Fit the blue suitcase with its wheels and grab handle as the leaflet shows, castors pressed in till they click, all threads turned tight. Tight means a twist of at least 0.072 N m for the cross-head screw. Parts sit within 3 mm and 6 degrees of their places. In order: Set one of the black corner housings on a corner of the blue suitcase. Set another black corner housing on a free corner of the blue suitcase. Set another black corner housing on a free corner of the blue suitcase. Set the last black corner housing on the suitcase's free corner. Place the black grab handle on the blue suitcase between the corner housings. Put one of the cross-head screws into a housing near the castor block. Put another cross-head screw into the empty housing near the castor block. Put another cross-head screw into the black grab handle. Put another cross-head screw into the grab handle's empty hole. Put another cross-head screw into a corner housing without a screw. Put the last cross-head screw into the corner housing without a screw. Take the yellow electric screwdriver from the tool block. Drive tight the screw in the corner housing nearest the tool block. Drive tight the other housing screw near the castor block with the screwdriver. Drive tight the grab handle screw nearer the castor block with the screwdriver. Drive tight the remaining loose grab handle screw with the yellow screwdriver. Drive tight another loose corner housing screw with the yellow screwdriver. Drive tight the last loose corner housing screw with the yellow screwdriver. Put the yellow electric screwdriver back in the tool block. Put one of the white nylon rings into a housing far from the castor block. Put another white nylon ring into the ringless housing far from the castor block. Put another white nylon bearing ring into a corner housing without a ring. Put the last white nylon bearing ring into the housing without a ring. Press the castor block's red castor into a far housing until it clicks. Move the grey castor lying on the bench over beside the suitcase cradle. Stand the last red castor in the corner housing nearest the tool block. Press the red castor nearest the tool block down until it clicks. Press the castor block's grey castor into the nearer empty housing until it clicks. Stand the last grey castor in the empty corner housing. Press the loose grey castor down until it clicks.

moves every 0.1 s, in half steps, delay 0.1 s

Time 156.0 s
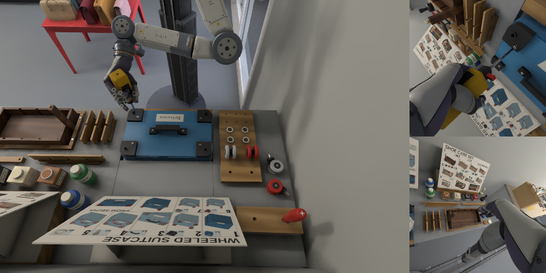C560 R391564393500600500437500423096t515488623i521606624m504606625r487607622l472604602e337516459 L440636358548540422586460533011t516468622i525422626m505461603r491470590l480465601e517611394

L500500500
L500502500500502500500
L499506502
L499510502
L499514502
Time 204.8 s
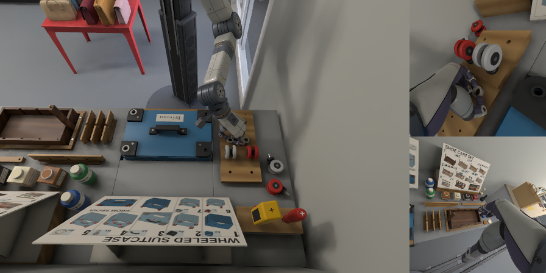C560 R391564393500600500437500423096t515488623i521606624m504606625r487607622l472604602e337516459 L526678345500600499414500551012t517473607i518437608m506456574r490459566l479461560e522625440

Lt501497498i501503498m500500498r500500498l500500498
Lt501495498i501505497m500500497r500500497
Lm500500497l501500497
Lt500494498i501507498m500500497r500500497
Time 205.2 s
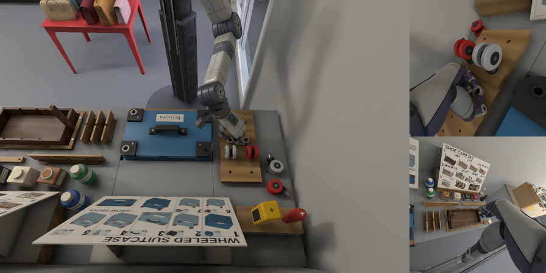C560 R391564393500600500437500423096t515488623i521606624m504606625r487607622l472604602e337516459 L526678345500600499414500551011t518472606i518437607m506456572r490459564l479460558e522625440

Lt500495498m500500497r500500497l501499498
Lm500500497l500500498
Lm500500497r500500497l500500498
hold
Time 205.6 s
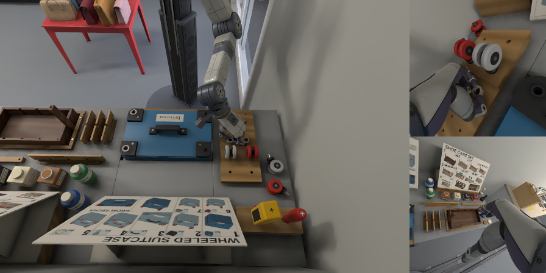C560 R391564393500600500437500423096t515488623i521606624m504606625r487607622l472604602e337516459 L526678345500600499414500551010t517472607i518437608m506456568r490460560l479460555e522625440

Lm500500497r500499497l500499498
hold
L502494501
L502480501m500499498r499499498l500499498e510494498
L491466511500510500500e520488514
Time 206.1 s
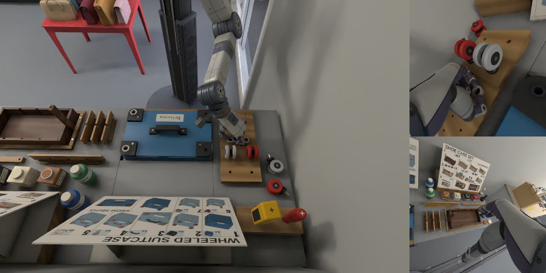C560 R391564393500600500437500423096t515488623i521606624m504606625r487607622l472604602e337516459 L526677345500600500414500551010t517472607i518437608m506456565r490459558l479459553e523625440

L472460531500526500500e531480538
L453464553500542500500m500500499r500499499e537472563
L440470569500552500500e543462575
L434480577500558500500
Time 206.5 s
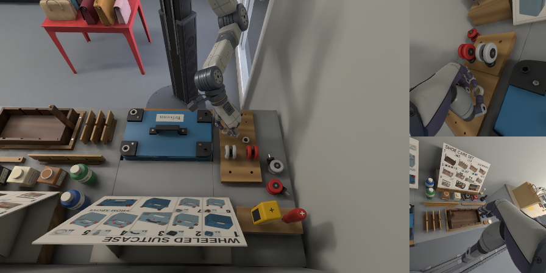C560 R391564393500600500437500423096t515488623i521606624m504606625r487607622l472604602e337516459 L519670352500600500427500568011t517471607i518437608m506455563r490458556l478458551e528621447

L431490578502558501500
L440500569502550501500
L453508555499540502500e529460542
L468508536499528502500e522470523
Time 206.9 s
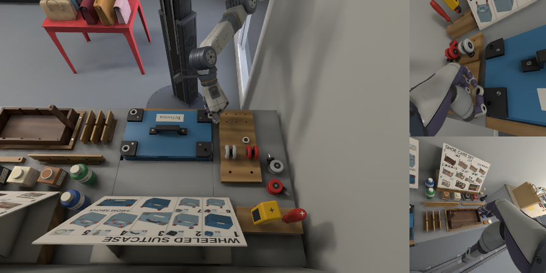C560 R391564393500600500437500423096t515488623i521606624m504606625r487607622l472604602e337516459 L507668366500600500454500589011t517471607i518437608m506455563r490458556l478458551e536612461

L484504517500516500500
L494502504
hold
L500502500501500503500
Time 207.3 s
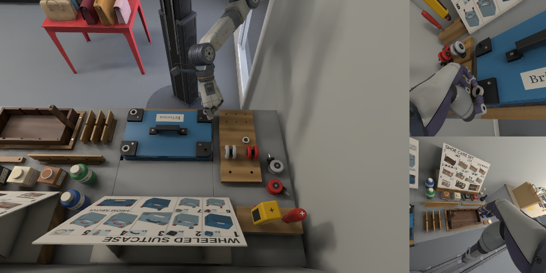C560 R391564393500600500437500423096t515488623i521606624m504606625r487607622l472604602e337516459 L503669371500600500467500594011t517471607i518437608m506455563r490458556l478458551e539608465

hold
L502500501
hold
L497506501
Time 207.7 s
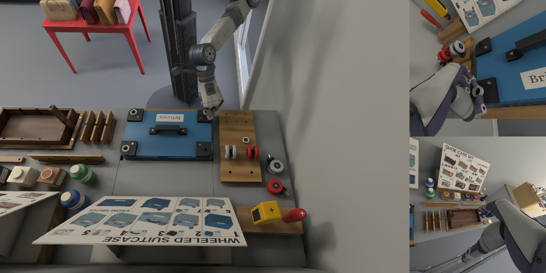C560 R391564393500600500437500423096t515488623i521606624m504606625r487607622l472604602e337516459 L503669371499600500467500594011t517471607i518437608m506455563r490458556l478458551e539608465

L496510505
L498514504499498502500
L504512500
L503510497
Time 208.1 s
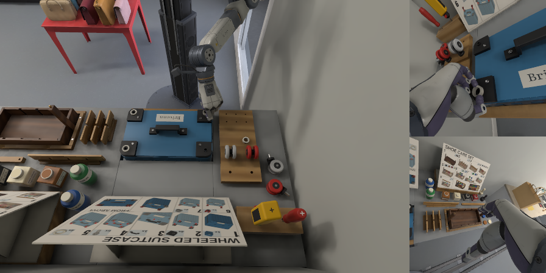C560 R391564393500600500437500423096t515488623i521606624m504606625r487607622l472604602e337516459 L502671372498600500466500594011t517471607i518437608m506455563r490458556l478458551e538609466

L501506498
L500504500
hold
hold
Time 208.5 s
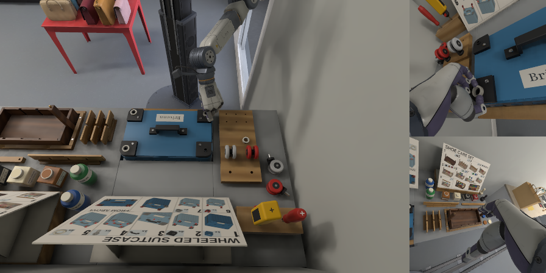C560 R391564393500600500437500423096t515488623i521606624m504606625r487607622l472604602e337516459 L503672371498600500466500594011t517471607i518437608m506455563r490458556l478458551e538609466

hold
Lt500498499i501504499
Lt500499500i500501500
Lt500502500i500498500
Lt499505500i499496499
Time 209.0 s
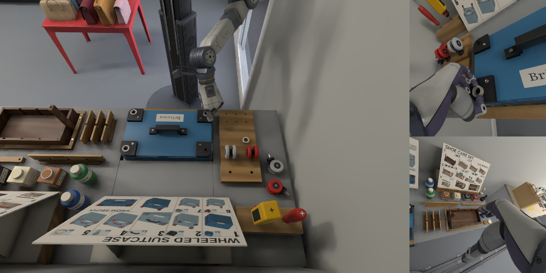C560 R391564393500600500437500423096t515488623i521606624m504606625r487607622l472604602e337516459 L503672371498600500466500594011t517472607i518436608m506455563r490458556l478458551e538609466

Lt499510500i499490499m500501503r500501502l500501501
Lt499509501m500501506r500503503l500502504
Lt499504499i499494500m500500507r500502506l500501503
Lt500499499i500499500m500500506r500501504l501501506
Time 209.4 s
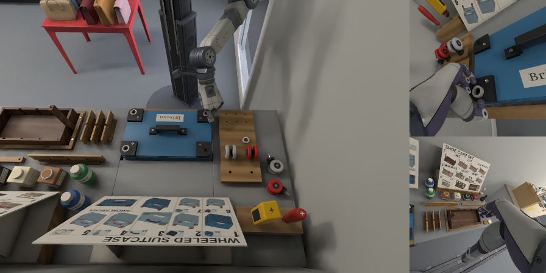C560 R391564393500600500437500423096t515488623i521606624m504606625r487607622l472604602e337516459 L503672371498600500466500594025t516481608i517427608m506456567r490460558l478460553e538609466

Lm500500506r500500503
Lr500500502l501501504
Lr500500502l500500502
Lr500500502
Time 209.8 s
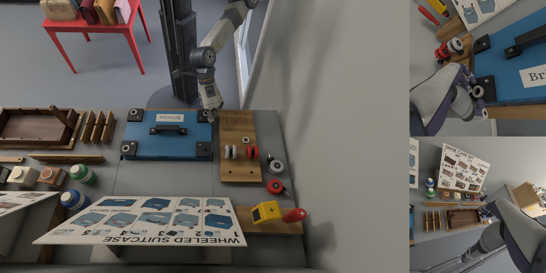C560 R391564393500600500437500423096t515488623i521606624m504606625r487607622l472604602e337516459 L503672371498600500466500594023t517480606i517427608m506456573r490460562l479461558e538609466

Lr500500502l500500501
L500498500t500501500i500499500r500500502
L500488500r500500502
L503476497500498500500
L525468483501484498500
L552470464501466498500
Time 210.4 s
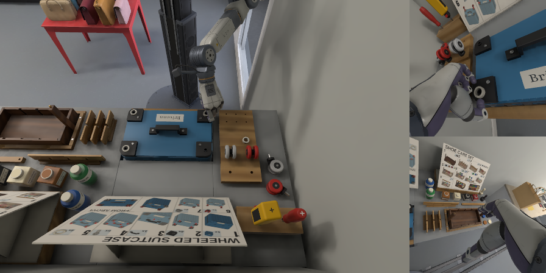C560 R391564393500600500437500423096t515488623i521606624m504606625r487607622l472604602e337516459 L503670371498600500466500594024t516480606i517426608m506456574r490460566l478461560e538608466

L573480448500452500500e484530464
L583492439500448500500e481534450
L589496435501446498500e479534440
L591500436501444498500e476534432
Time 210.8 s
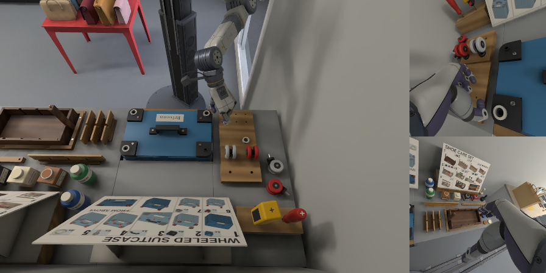C560 R391564393500600500437500423096t515488623i521606624m504606625r487607622l472604602e337516459 L516666362499600500440500580024t516480606i517426608m506456574r490460566l478461560e536614459

L590506438501444498500e475530425
L584514442501446498500e474526422
L568526452501452498500e473522430
L546534468501464498500
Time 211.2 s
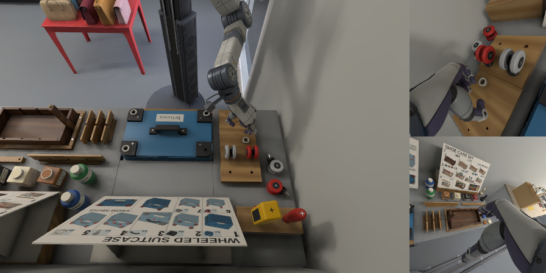C560 R391564393500600500437500423096t515488623i521606624m504606625r487607622l472604602e337516459 L535667349499600500414499551024t516480606i517426608m506456574r490460566l478461560e531620444

L525524483501480498500
L507508494499492497500
hold
hold
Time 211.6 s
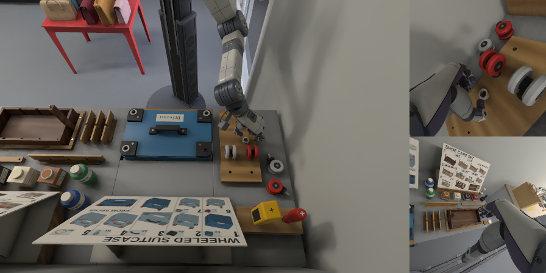C560 R391564393500600500437500423096t515488623i521606624m504606625r487607622l472604602e337516459 L541672345500600500406499535024t516480606i517426608m506456574r490460566l478461560e527622437

L500500500
L500508500
L500522500500502500500
L498528499
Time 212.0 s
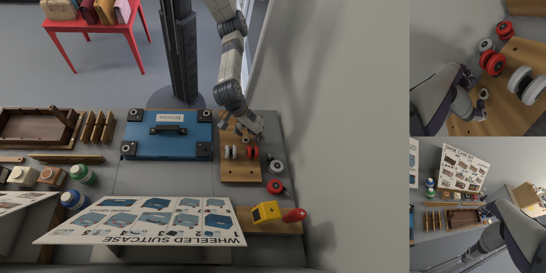C560 R391564393500600500437500423096t515488623i521606624m504606625r487607622l472604602e337516459 L541672345500600500406500535024t516480606i517426608m506456574r490460566l478461560e527622437

L500526500
L500520500
L500516500
L498510499
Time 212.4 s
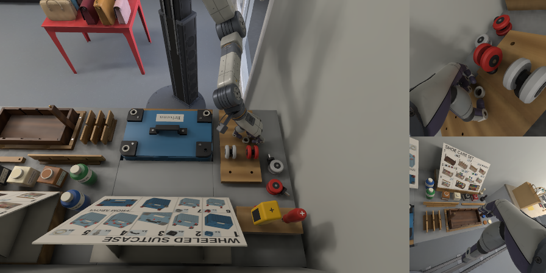C560 R391564393500600500437500423096t515488623i521606624m504606625r487607622l472604602e337516459 L541677345500600500407500536024t516480606i517426608m506456574r490460566l478461560e525623437

hold
hold
Lt500495500i500505500
hold
